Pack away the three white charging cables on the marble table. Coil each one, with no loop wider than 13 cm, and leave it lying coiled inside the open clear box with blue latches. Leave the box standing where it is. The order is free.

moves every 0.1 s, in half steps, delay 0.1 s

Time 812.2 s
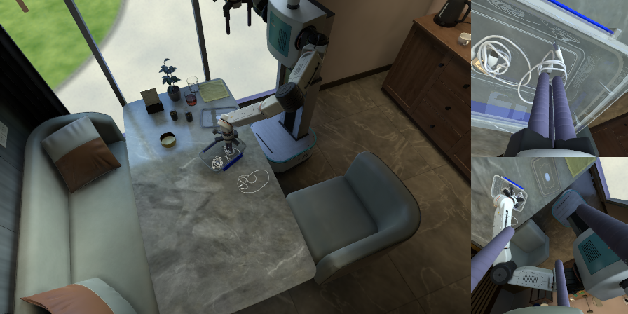C556 R493698559500600500449500586116e479657654 L476857494500600500521500598010e554733478

L500460500500492500500e500478500
L500464502500492498500e504482499
L501474504500492498500e502492500
Le498498500
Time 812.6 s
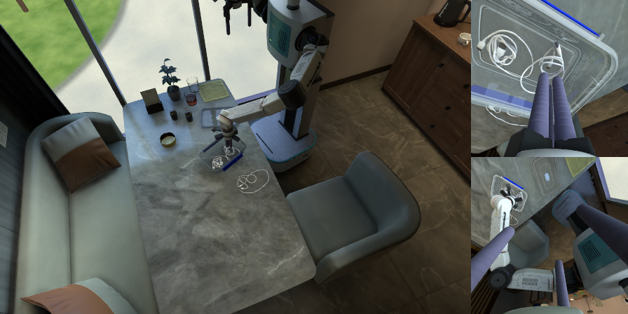C556 R493698560500600500449500586116e479657654 L476849494500600500514500599010e556729477

Re497502497 L502496502500500500500
Le495500503
Re503508495
L498494502
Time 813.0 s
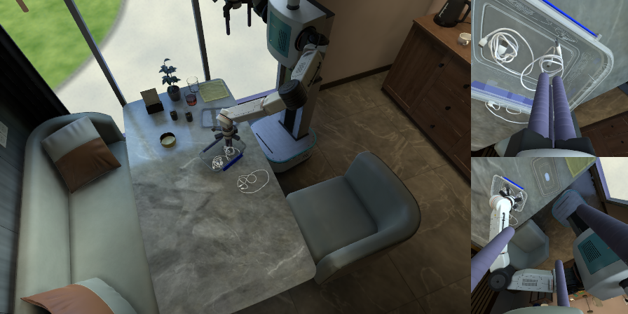C556 R492699560500600500449500586116e479658654 L477849494500600500512500599010e556728477

hold
L501502504500492500500
L501498504500476500500e498508500
L501498504500454500500
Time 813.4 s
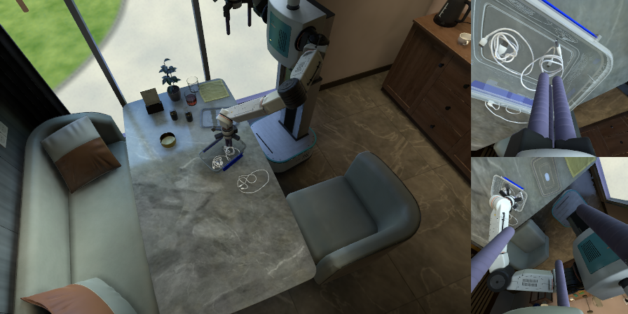C556 R493698560500600500449500586116e479657654 L476848494500600500510500600010e555727478

L503500503500432500500
L501500504500420500500
L503502503500416500500e482486510
L502502502500416500500
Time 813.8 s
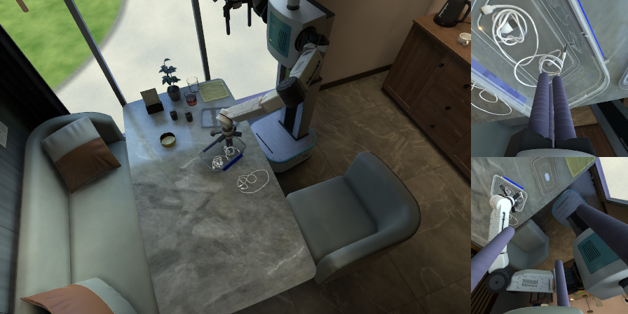C556 R493698560500600500449500586116e479657654 L477849494500600500463500593010e554725479

L503502503500416500500e484488510
L501500504500416500500
L503502503500416500500e480486513
L503502503500414500500
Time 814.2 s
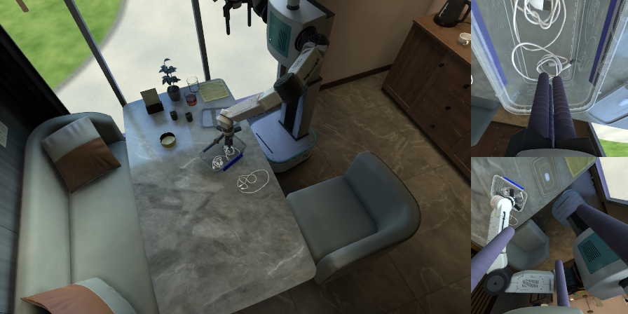C556 R493698560500600500449500586116e479657654 L477850494500600500415500552010e550721481

L501500504500414498500e477488516
L501500504500412498500
L501502504498412500500e477486517
L503502503498412500500
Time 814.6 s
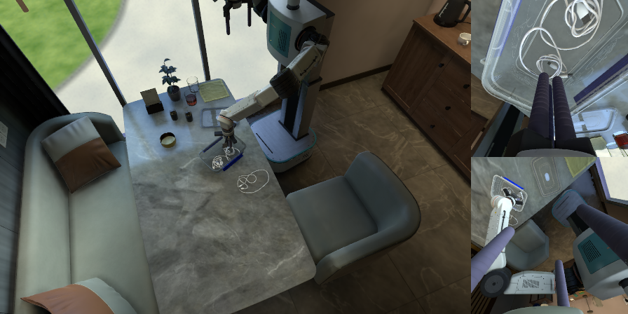C556 R493698560500600500449500586116e479657654 L477851495500600500401500488010e546717484

L505502505500410500500
L503500503500408500500
L503502503500408500500e472490523
L501502504500408500500
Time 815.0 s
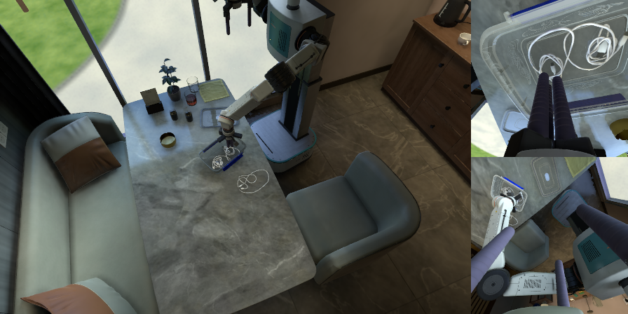C556 R493698560500600500449500586116e479657654 L478852495500600500431500427010e540712489

L503502503500408500500
L503502503500406500500
L501502504500406500500
L501506504500408500500
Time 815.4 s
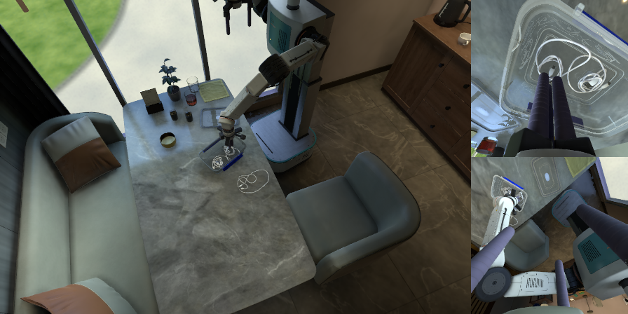C556 R492698560500600500449500586116e479657654 L478852495500600500496500400010e534707496

L503512503500416500500e471506527
L502520502500430500500e476516520
L502526502500454500500e480524513
L500526502500480500500
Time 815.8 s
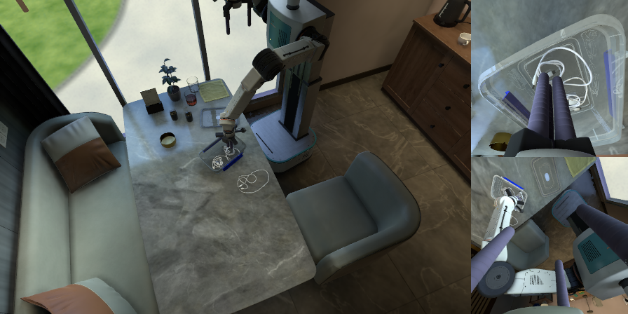C556 R492698560500600500449500586116e479657654 L478856495500600500557500418010e528707502

L502524502500496500504
L502522502500500500500
L502518502500500500512
L500512502
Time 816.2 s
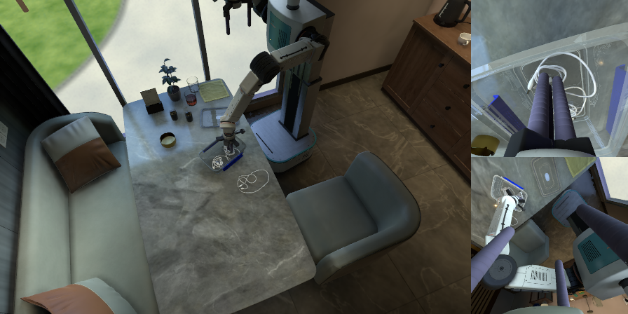C556 R492698560500600500449500586116e479657654 L478862495500600500564500423010e526712503

L500506502500502500503
L500502502500506500500
L500502502498510500500
L502502502498518500500
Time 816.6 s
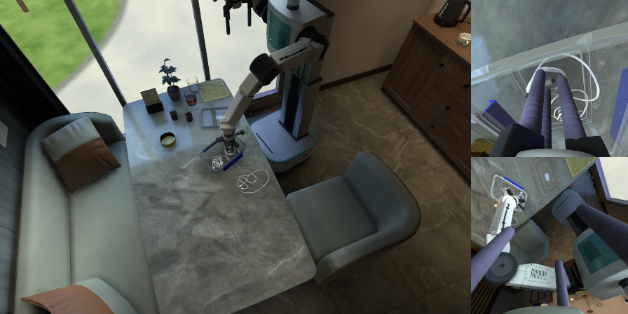C556 R493698560500600500449500586116e479657654 L478863495500600501563500422025e525713503

L502500500500538500500
L503502497500564500500
L503500495500582500500
L503498493500590500500e530526462
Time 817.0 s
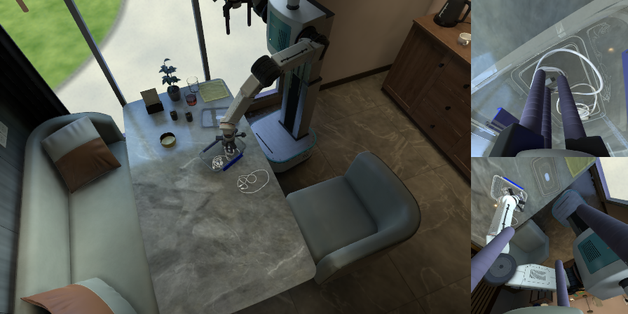C556 R492698560500600500449500586116e479657654 L477864495500600500537500407025e527715500

L505498493498594500500
L503498495498594500500
L502498498500594500500e533530466
L500498500500594500500
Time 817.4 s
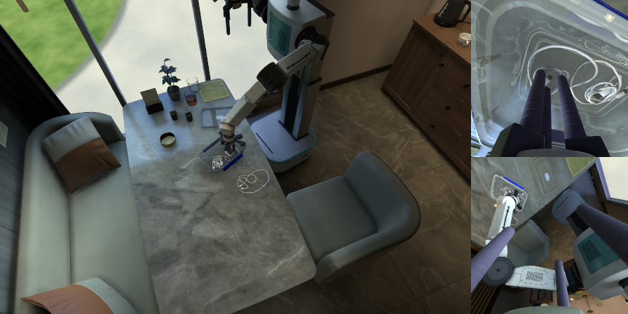C556 R493698560500600500449500586116e479657654 L478864493500600500468500405025e534718493

L500498500500592502500
L500498502500590502500
L502498502500588500500e522530481
L500498502500588500500
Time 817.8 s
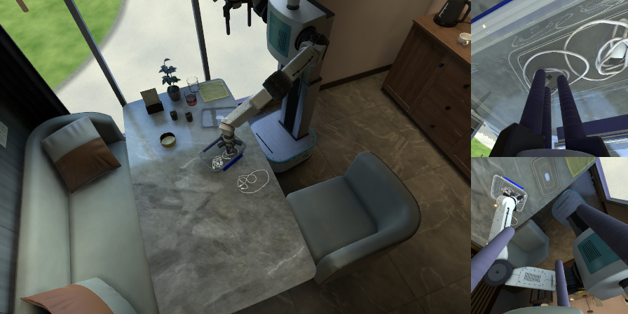C556 R493698560500600500449500586116e479657655 L478864493500600500414500449025e540723487

L500498502500588500500
L500496502498586500500
L503498503500584500500e518524488
L501498504500586502500
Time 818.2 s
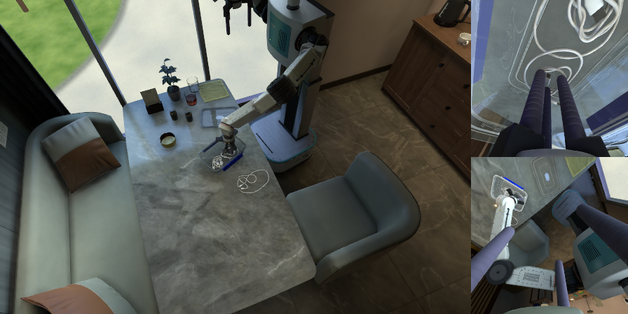C556 R493698560500600500449500586116e479657654 L478864493500600500401501513025e544728484

L502498500500586502500
L500498502500584500500e515524493
L500498502500584500500
L501498504500584500500
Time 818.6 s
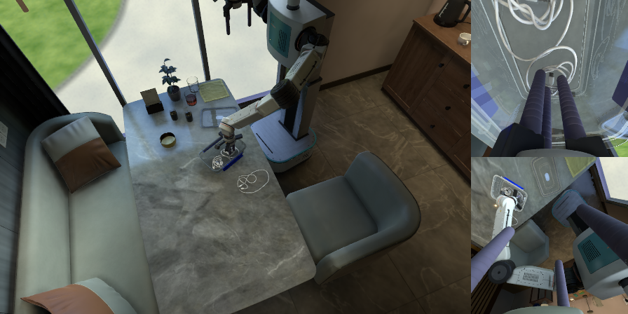C556 R493698560500600500449500586116e479657654 L478864493500600500430500571025e549732481

L500498502498582500500e507520496
L500498502498580500500
L500498502500582500500
L501496504500578500500e511520495
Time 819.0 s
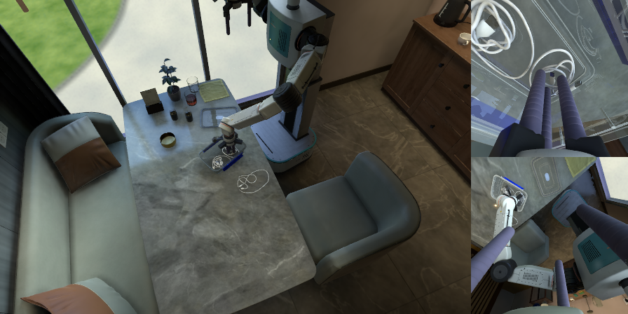C556 R492698560500600500449500586116e479657654 L478864493500600500485500599025e551735480

L503498503500560500500
L502498502500538500500
L498496502500518500500
hold
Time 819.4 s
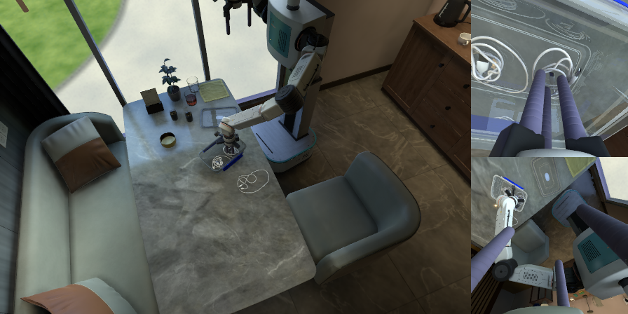C556 R493698560500600500449500586116e479657654 L478864493500600500531500595025e553738479

hold
hold
hold
hold
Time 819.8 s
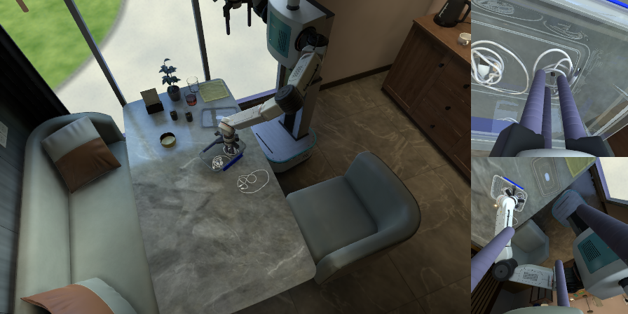C556 R492698560500600500449500586116e479657654 L478864493500600500533500594025e553738479

hold
hold
L500494502
L502490502
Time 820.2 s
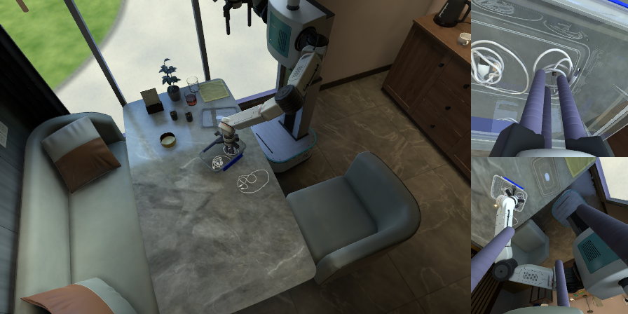C556 R493698560500600500449500586116e479657654 L478864493500600500533500594025e553738479

L502482502
L500476502
L500474502
L502472502500496500500
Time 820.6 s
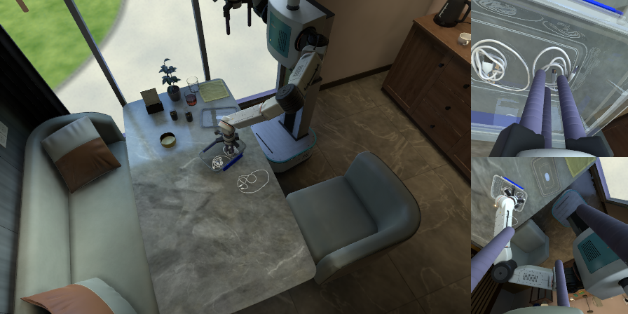C556 R493698560500600500449500586116e479657654 L478860493500600500533500594025e554736478

L500456502500484500500
L500438502500470500500
L501422504500456500500e513456495
L503418503500450500500e514452497
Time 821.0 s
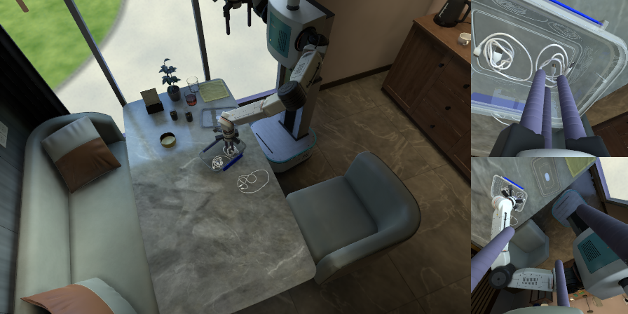C556 R492698560500600500449500586116e479657654 L478851493500600500521500598025e556729477

L500434502500460500500e506460501
L500458502500474498500e502478502
L500480502
L500492502
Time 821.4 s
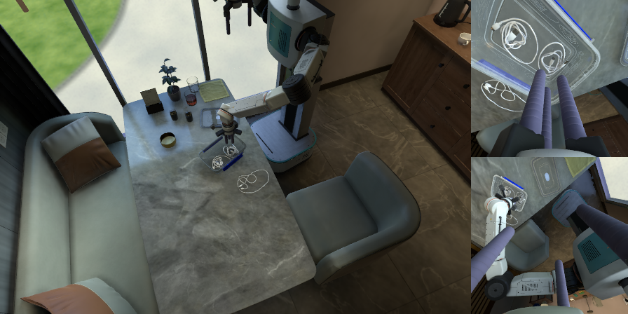C556 R493698560500600500449500586116e479657654 L478837493499600500491500600025e559720476

L500498502500500500500
hold
L502498502500498500505
L503498497500490500500
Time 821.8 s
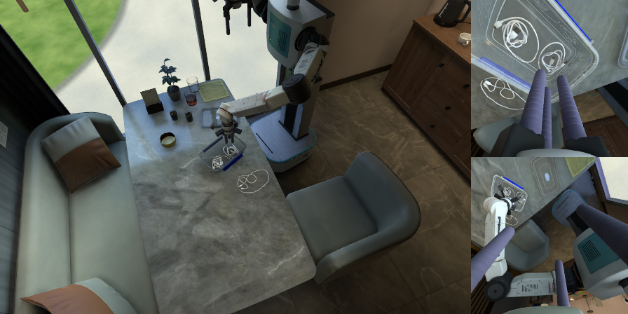C556 R492698560500600500449500586116e479657654 L478837493500600500490500600025e559720476

L506496490498478500500
L511496477498454502500
L514496464497432503500
L516494455497420505500e512486497
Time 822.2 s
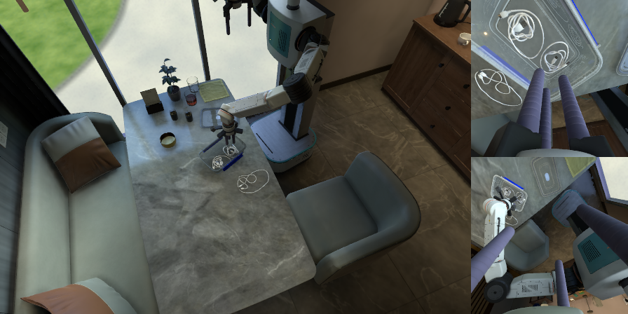C556 R492698560500600500449500586116e479657654 L479837490499600499471501596030e561718476

L520494450497414505500e516486496
L521494448497408505500e514488497
L519494448495406507500
L520494450496406509500
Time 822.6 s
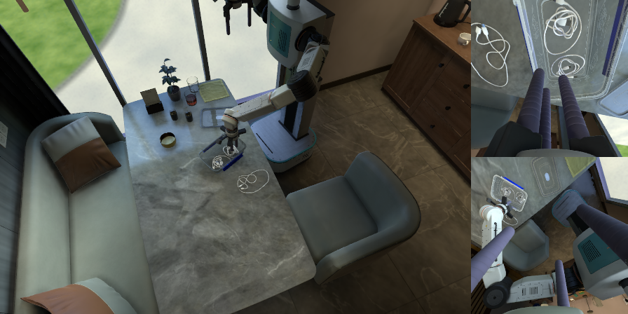C556 R493698560500600500449500586116e479657654 L483836479497600496418500558030e564714475

L520494450498406509500
L519494448498406511500e506488501
L519494448498406511500e508490500
L521498446501406512500
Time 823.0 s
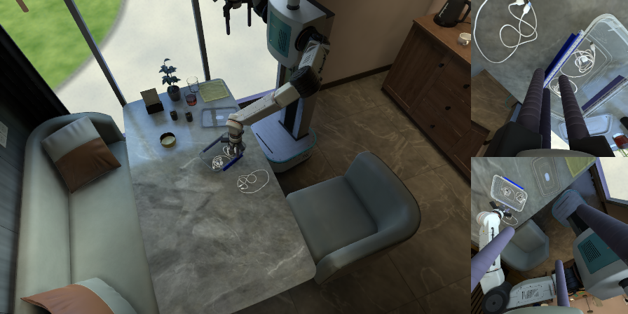C556 R492698560500600500449500586116e479657655 L487835467495599491401494489030e567709476

L518504445499408515500
L518512443499408515500
L515522439498408517500e482506504
L512528436499406521500e480514502
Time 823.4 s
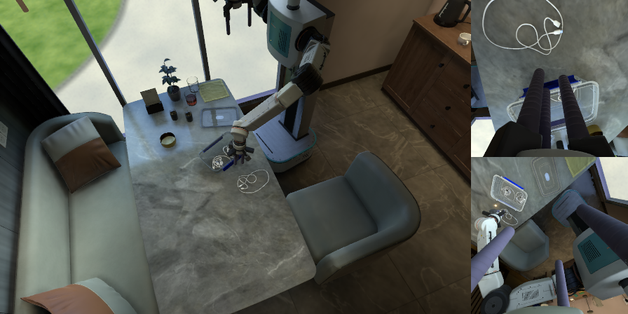C556 R493698560500600500449500586116e479657655 L491837454492599487433485427030e567706476

L514532433499404523500e475514506
L514534435499408523500e469518507
L511534440499416525500e467522508
L511536450501428522500e470528505
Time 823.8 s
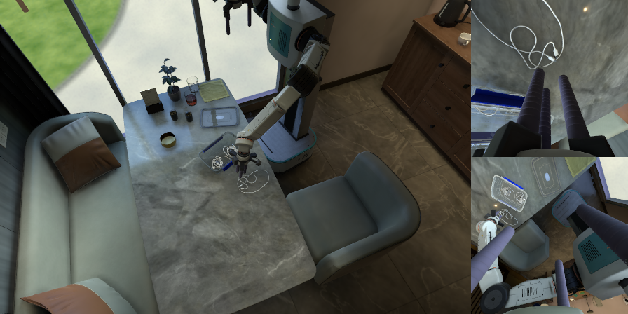C556 R493698559500600500449500586116e479657655 L494844439488597479501479402030e562709477

L509540465500446516500e472534504
L507542478499462513500e470538505
L506540490500476508500e473536506
L503530497501486504500e484530504
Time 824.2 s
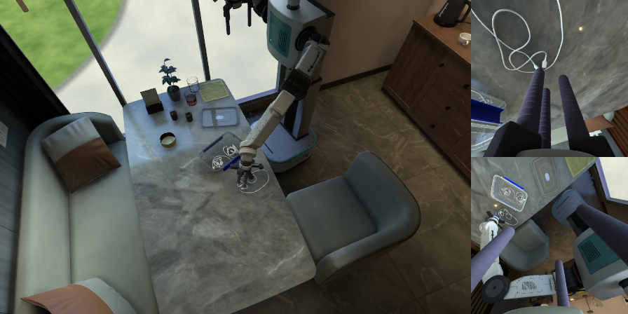C556 R493698560500600500449500586116e479657655 L495854430486596474545483412030e557715478

L504520499498492502500
L502510500498496502500
hold
hold
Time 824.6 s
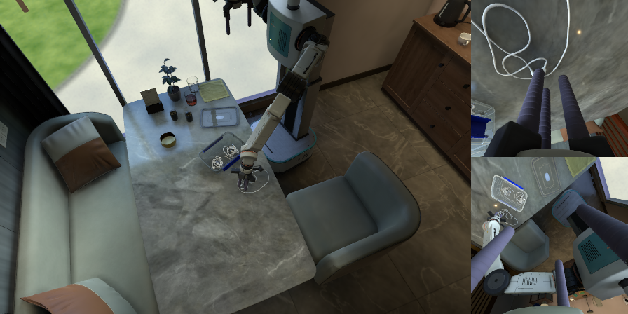C556 R493698560500600500449500586116e479657655 L496860428485595473552484416030e553719479

hold
hold
L500508502
L500518500
L500522500
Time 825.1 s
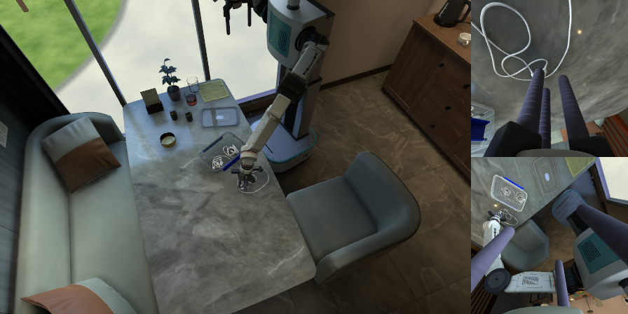C556 R493698560500600500449500586116e479657655 L496861428485595473552485416030e553720479

L502518502
L511510504
L520502506
L526498506
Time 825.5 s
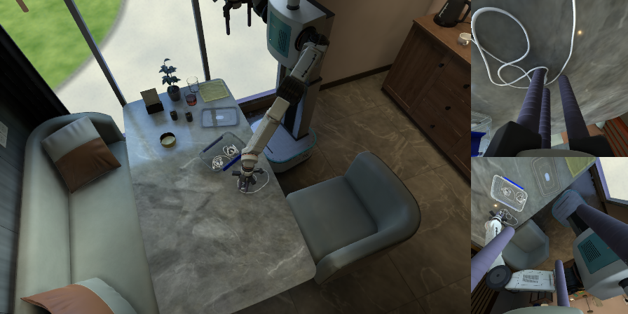C556 R492698559500600500449500586116e479657655 L497865428485595473552485416030e553724479

L530498507
L532498507
L530498505
L528494504
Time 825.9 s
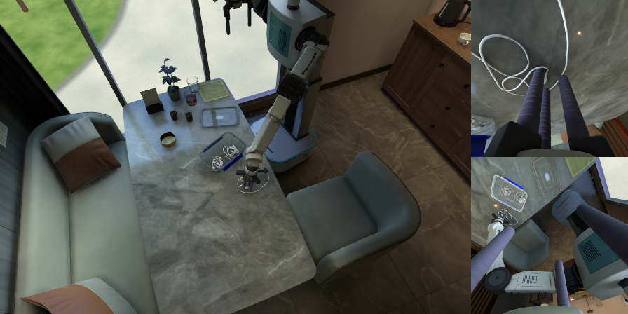C556 R493698560500600500449500586116e479657655 L503865429485595473552485416030e553721479

L522486505
L506478507502500502500
L495476507507498503497
L489482507513496505500
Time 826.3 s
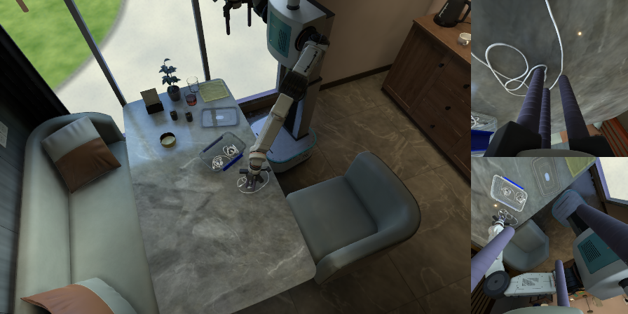C556 R493698560500600500449500586116e479657655 L506862430484595475553486416030e555717479

L488492509521496510496
L488498511525496511500
L486496509525496513500
L488494509521496510500
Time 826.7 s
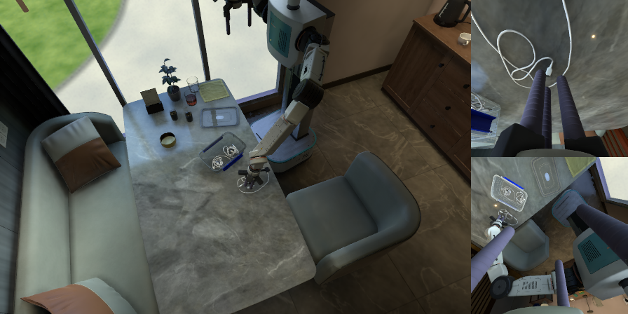C556 R493698559500600500449500586116e479657655 L503861431479597489556503417024e571723472

L493494506514498507500
L495494505
L499496504500500502497
L501498504500500500497
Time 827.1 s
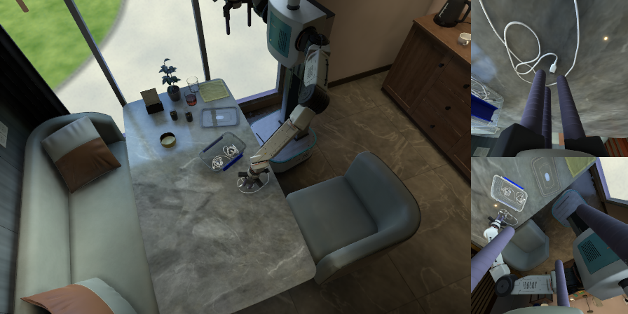C556 R492698560500600500449500586116e479657655 L502861432474597498557513419024e578729470

L503498503500500500497
hold
hold
hold
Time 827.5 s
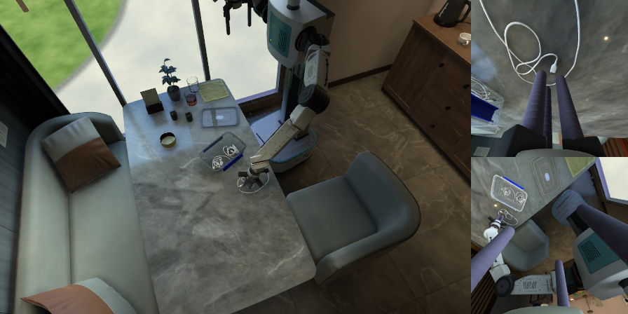C556 R493698559500600500449500586116e479657655 L502861432474597498557513419021e578729470

L498500502500496502500
L498504500499492504503
L498508498497490507500
L498508498499490506500
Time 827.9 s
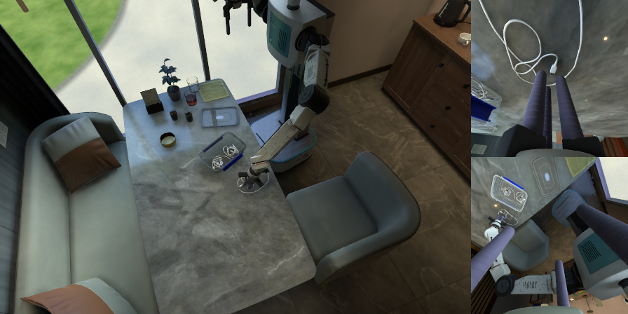C556 R493698560500600500449500586116e479657655 L501862431472596496559514421021e578730470

L500510500499494504500
L500510500
L500512502500498502500
L501510504500498502490
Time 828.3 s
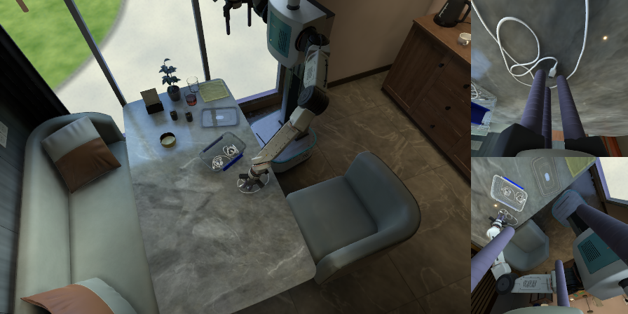C556 R493698560500600500449500586116e479657655 L501865431470595495562515423024e578732470

L502506502
L502500502498502500485
hold
L503502505
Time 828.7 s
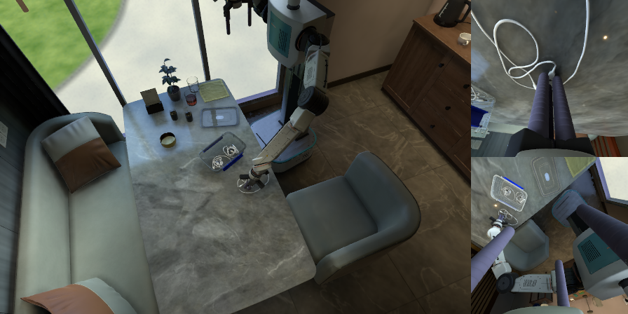C556 R493698560500600500449500586116e479657655 L501866431469595494562515423009e578733470

L503502503502500500497
L503500503
L503494503
L503486503
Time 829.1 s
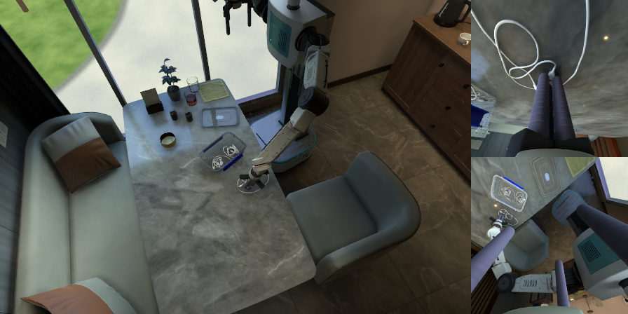C556 R492698560500600500449500586116e479657655 L502866431469595495562516423009e578733470

L501480504
L501478504498500500503
hold
L498492502500500500497
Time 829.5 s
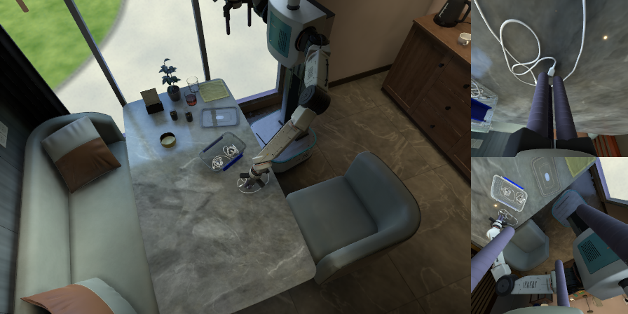C556 R493698560500600500449500586116e479657655 L502863431469595494562516423012e579730470

hold
L500498502
L500496502500500500518
L501496504498506498500
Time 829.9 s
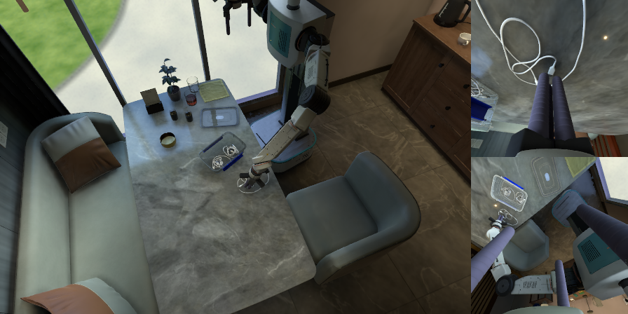C556 R493698559500600500449500586116e479657655 L502863431470595495562516423009e579730470

L503496503495516495500
L505496503490536490500
L506496501484560485500
L506498501483578481500
